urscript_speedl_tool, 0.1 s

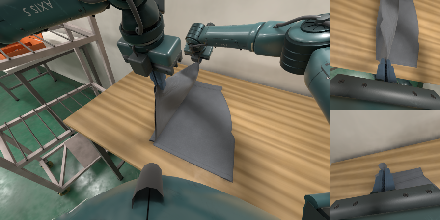R 169 303 640, 29 70 65, 89 4 -45, 5. L -12 197 283, 17 95 28, 87 -1 -49, 2. Base. Head -5 46. Camera 1274, 0 72 69, 100 0 0

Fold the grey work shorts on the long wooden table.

speedl(in_tool([-0.033, 0.058, 0.037, 0.05, -0.03, 0.05]), a=5) # right
rq_move(239) # right
speedl(in_tool([-0.033, 0.105, 0.089, 0.00, 0.07, 0.08]), a=5) # left
rq_move(255) # left
set_base([0.000, 0.000, 0.00])
set_head([0.00, 0.00])
